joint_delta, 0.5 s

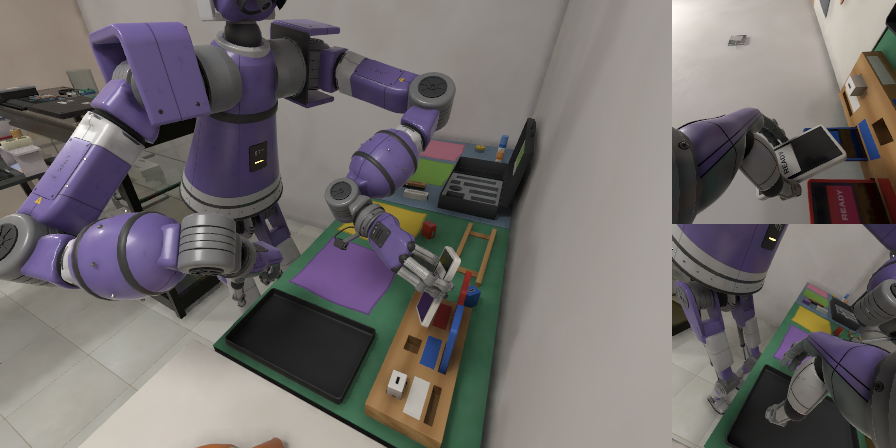R joints 26 54 -18 124 92 -92 -58, 260 -192 917, -17 -4 -99, -25 97 0, 64, tips 15 8 124, 24 86 126, 6 87 125, -10 41 66. L joints 101 15 -120 109 -9 -89 60, 536 -9 979, 79 41 -46, -58 75 -31, 58, tips 14 -9 125, 24 -81 125, 7 -82 125, -10 -43 56. Torso joints 481. Base. Camera 678 -409 1351, -57 61 -55, 74 67 -2

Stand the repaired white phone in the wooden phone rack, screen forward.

R499500500500500501500501t500500500i500500500m500500500r500500500 L437360538240456680296485t502462492i499519497m499518496r500501501
